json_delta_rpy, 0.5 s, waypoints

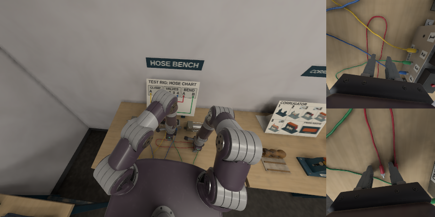R 342 -206 16, 0 0 -100, 100 2 0, 44. L 380 0 77, 0 1 -100, 100 -4 0, 29. Base. Camera 19 8 898, 62 7 -78, 12 -99 0

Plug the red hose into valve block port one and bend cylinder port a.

{"right": {"position": {"x": 2.0, "y": 0.2, "z": -2.0}, "rotation": {"roll": 0.0, "pitch": -0.2, "yaw": 0.1}, "grip": 0.00}, "left": {"position": {"x": -0.3, "y": -0.4, "z": -0.3}, "rotation": {"roll": 0.0, "pitch": 0.0, "yaw": 0.1}}, "base": {"forward": -0.1, "left": 0.1, "turn_left": 0.0}}
